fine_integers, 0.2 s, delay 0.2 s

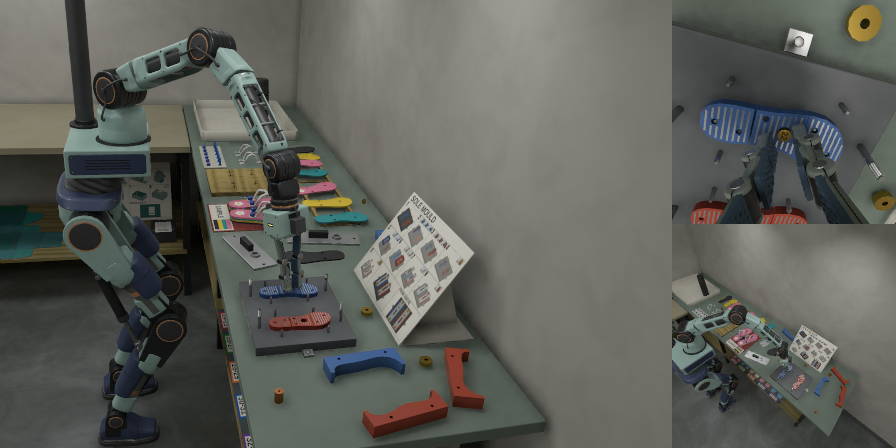R 413 -534 791, 9 -18 -98, 87 49 -1, 18. Base. Camera 99 -1838 1559, 28 87 -41, 96 -27 8
41289,-53436,79094,14909,25636,-1602,1820,0,0,0

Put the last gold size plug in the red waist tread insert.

41380,-53318,82035,14853,25671,-1598,2719,-6,-3,0
